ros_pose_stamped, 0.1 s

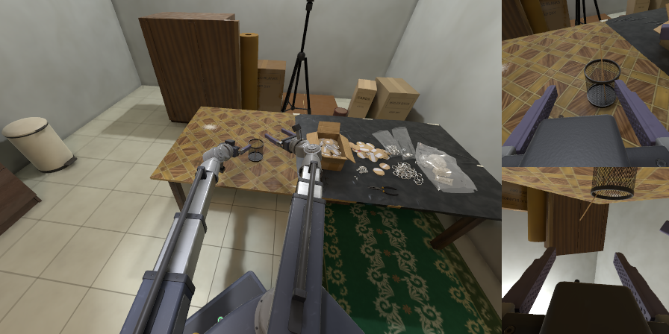R 582 -598 200, 97 -12 -19, 12 99 0, 80. L 664 -457 152, 47 -80 -38, -86 -51 0, 79. Camera 32 -45 712, 58 -44 -68, -60 -80 1
right_pose: {position: {x: 0.5825, y: -0.5984, z: 0.2002}, orientation: {x: 0.048, y: 0.770, z: -0.040, w: 0.636}}
right_gripper: {position: 0.0800}
left_pose: {position: {x: 0.6635, y: -0.4570, z: 0.1516}, orientation: {x: 0.722, y: -0.414, z: 0.482, w: 0.276}}
left_gripper: {position: 0.0795}

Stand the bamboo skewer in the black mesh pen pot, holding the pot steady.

finished: true
